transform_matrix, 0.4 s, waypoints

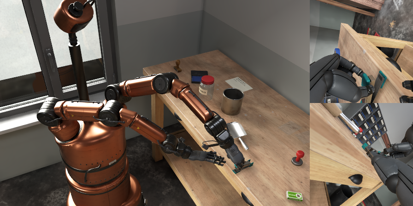R 532 424 837, 30 41 -86, 60 62 51, 25, tips 47 87 63, 22 121 81, 4 129 86, -15 121 82. L 643 492 919, -1 44 -90, -100 0 1, 7, tips 13 -25 104, 13 -54 105, 5 -37 58, -8 -34 52. Camera 1251 -197 1922, -71 34 -61, 43 90 0
right matrix: -0.741 0.599 0.302 0.532 0.669 0.621 0.409 0.424 0.057 0.506 -0.861 0.837; gripper: 0.025; thumb: 0.047 0.087 0.063; index: 0.022 0.121 0.081; middle: 0.004 0.129 0.086; ring: -0.015 0.121 0.082
left matrix: -0.004 -1.000 -0.008 0.643 -0.900 0.000 0.436 0.492 -0.436 0.009 -0.900 0.919; gripper: 0.007; thumb: 0.013 -0.025 0.104; index: 0.013 -0.054 0.105; middle: 0.005 -0.037 0.058; ring: -0.008 -0.034 0.052

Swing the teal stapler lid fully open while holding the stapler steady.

right matrix: -0.735 0.608 0.299 0.534 0.675 0.618 0.402 0.424 0.060 0.498 -0.865 0.835; index: 0.022 0.121 0.082; middle: 0.004 0.129 0.085
left matrix: -0.145 -0.988 0.060 0.626 -0.888 0.156 0.432 0.491 -0.436 0.010 -0.900 0.919; gripper: 0.000; thumb: 0.014 -0.036 0.101; index: 0.015 -0.043 0.102; middle: 0.005 -0.037 0.054; ring: -0.008 -0.034 0.049
